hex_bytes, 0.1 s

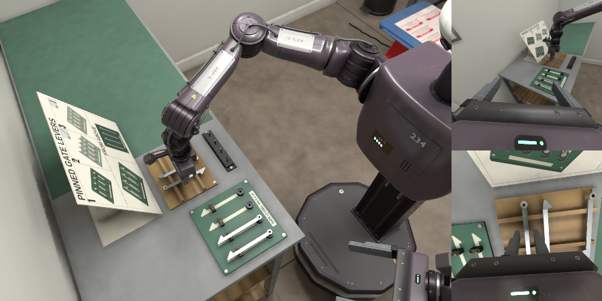R -198 911 497, -11 99 -6, -48 0 88, 28. L 181 643 140, -88 36 31, 42 27 87, 110. Base. Camera 951, -6 84 54, 100 7 0

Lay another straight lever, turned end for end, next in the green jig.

7FC7FF826800800800BEC7FF7FD805800800800000800800800
